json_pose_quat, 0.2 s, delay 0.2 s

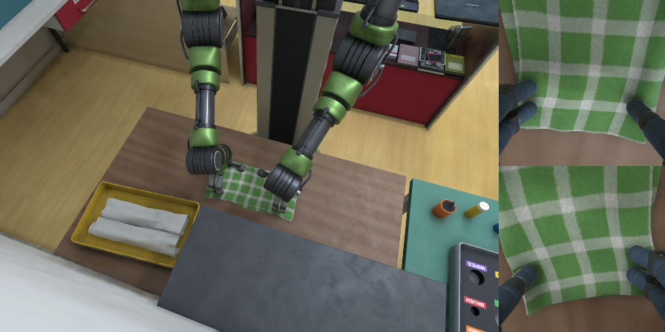R 370 -111 22, 0 1 -100, 100 -4 0, 86, tips 0 -52 146, 12 51 146, -12 51 147. L 376 95 23, 0 0 -100, -100 3 0, 86, tips 0 52 146, 12 -51 147, -12 -51 146. Base. Camera 763 120 902, -45 -16 -88, -29 96 -2
{"right": {"position": [0.370, -0.111, 0.022], "rotation": [0.003, -0.720, -0.694, -0.001], "gripper": 0.086, "thumb": [0.000, -0.052, 0.146], "index": [0.012, 0.051, 0.146], "middle": [-0.012, 0.051, 0.147]}, "left": {"position": [0.376, 0.095, 0.023], "rotation": [0.001, -0.696, 0.718, 0.001], "gripper": 0.086, "thumb": [0.000, 0.052, 0.146], "index": [0.012, -0.051, 0.147], "middle": [-0.012, -0.051, 0.146]}, "base": [0.000, 0.000, 0.000]}

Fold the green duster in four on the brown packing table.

{"right": {"position": [0.370, -0.111, 0.018], "rotation": [0.005, -0.720, -0.694, 0.003], "thumb": [0.000, -0.052, 0.145]}, "left": {"position": [0.375, 0.094, 0.018], "rotation": [-0.002, -0.695, 0.719, 0.003], "thumb": [0.000, 0.053, 0.146], "index": [0.012, -0.052, 0.147]}}
